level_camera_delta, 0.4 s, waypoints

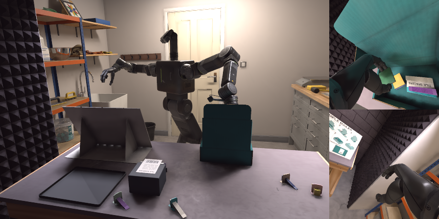R -456 210 1772, -25 91 -34, -53 -42 -74, 57, tips 15 10 124, 24 83 126, 7 83 125, -10 40 67, -21 39 59. L 319 396 1022, 1 100 -1, -25 2 97, 45, tips 14 -13 124, 24 -73 125, 7 -73 125, -10 -43 56, -22 -41 51. Base. Camera 1414, -1 24 97, 100 4 0

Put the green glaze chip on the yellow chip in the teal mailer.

R500500500500500500501t500500500i500500500m500500500r500500500l500500499 L500560500500500500485t501484498i499508498m499506498r500500500l500500500 B500500500
